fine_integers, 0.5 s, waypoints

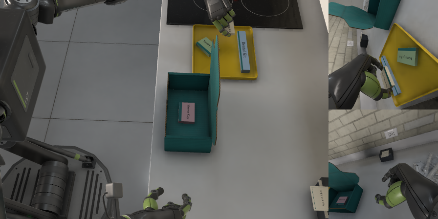R 509 -340 193, 17 80 -57, 98 -21 0, 24, tips 15 20 124, 15 74 126, 6 43 74, -10 40 66, -21 39 60. L 669 324 76, 57 3 -82, -4 100 1, 37, tips 15 -11 124, 15 -80 125, 6 -45 63, -10 -42 56, -22 -42 51. Base. Camera 506 -711 1023, -2 58 -81, 100 5 0
50926,-34015,19258,-18342,-14862,-9578,2430,1513,1966,12405,1491,7445,12559,634,4347,7404,-976,4032,6631,-2126,3889,6001,66936,32408,7560,-487,25347,332,3707,1476,-1054,12429,1495,-8012,12529,631,-4510,6269,-1021,-4186,5633,-2196,-4181,5092,0,0,0

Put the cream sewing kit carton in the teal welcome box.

50836,-33981,19306,-18345,-14870,-9587,2441,1521,1939,12409,1474,7460,12559,632,4349,7415,-980,3985,6547,-2103,3890,6014,59780,26630,12078,-5067,24856,1703,2221,1521,-2106,12348,1580,-7009,12422,633,-4546,6233,-1057,-4160,5677,-2169,-4215,5046,-1,-8,0
